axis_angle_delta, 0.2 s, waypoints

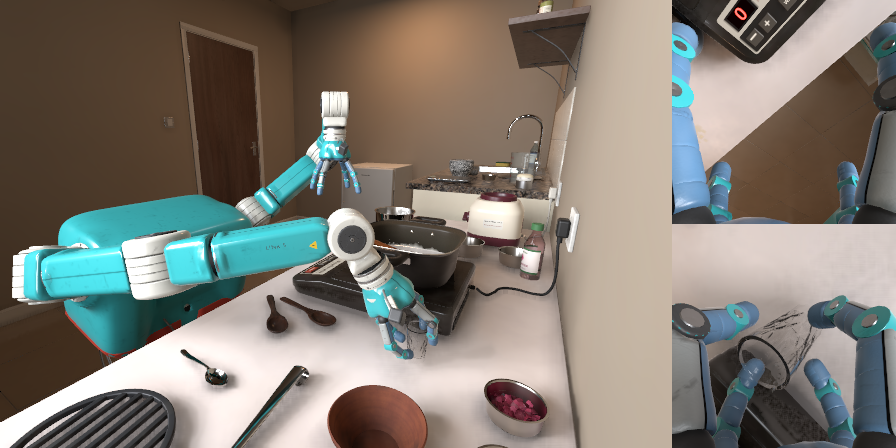R 744 -14 41, 44 30 -85, -89 24 -38, 48, tips 0 -31 123, 30 0 123, 0 30 122, -30 0 122. L 413 277 228, 0 0 -100, 0 -100 0, 126, tips 0 73 123, 73 0 123, 0 -73 123, -73 0 123. Camera 875 -490 360, -50 83 -25, 86 51 0

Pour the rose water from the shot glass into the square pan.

right position: 0.0 0.0 0.0; gripper: 5.5; thumb: 0.0 -0.3 0.0; index: 0.4 0.0 0.0; middle: 0.0 0.4 0.0; ring: -0.4 0.0 0.0
left position: 0.0 0.0 0.0
